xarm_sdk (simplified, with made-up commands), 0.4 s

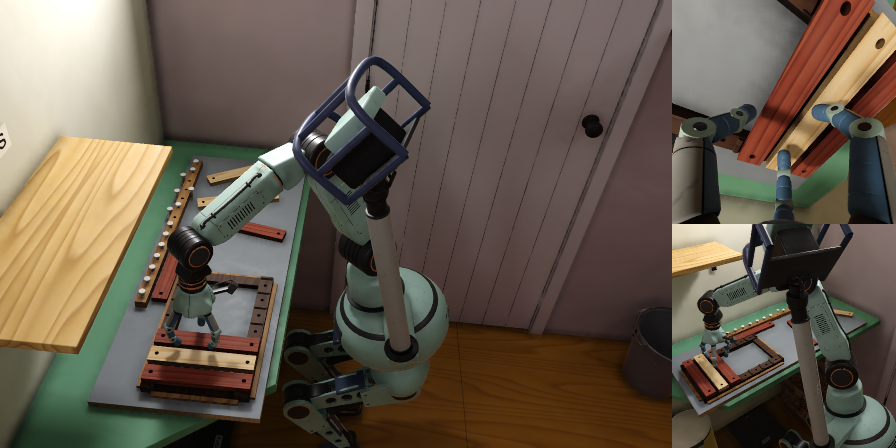R 394 290 79, 1 10 -100, 11 99 10, 71, tips 0 -44 147, 38 22 147, -37 22 147. Base. Camera 182 1256 1262, -7 -76 -65, -100 3 6
arm.set_servo_cartesian([394.4, 289.8, 78.9, 174.3, -0.1, 173.8])
arm.set_gripper_position(426)
arm.move_thumb(0.0, -43.7, 147.1)
arm.move_index(38.0, 22.2, 147.2)
arm.move_middle(-37.4, 21.6, 146.9)
base.move(0.0, 0.0, 0.0)

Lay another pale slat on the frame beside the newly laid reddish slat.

arm.set_servo_cartesian([386.9, 206.9, 81.0, 175.1, 0.1, 176.5])
arm.set_gripper_position(424)
arm.move_thumb(0.0, -43.8, 147.1)
arm.move_index(37.7, 21.9, 147.1)
arm.move_middle(-37.0, 21.5, 146.9)
base.move(-0.2, 0.0, 0.0)
